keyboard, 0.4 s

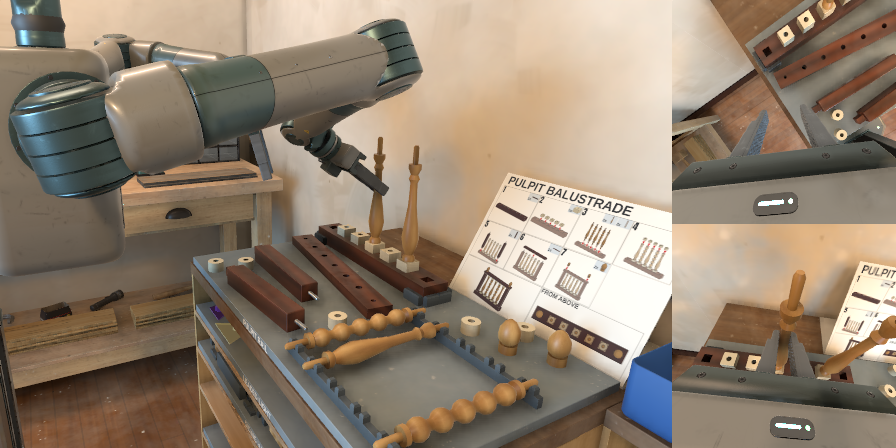R 109 283 1191, 69 60 40, 50 0 -86, 18. L -170 279 1317, 26 96 2, 8 0 -100, 60. Base. Camera 497, 1 30 95, 100 -3 0

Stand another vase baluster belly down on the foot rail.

R> z18 L> a1 w1
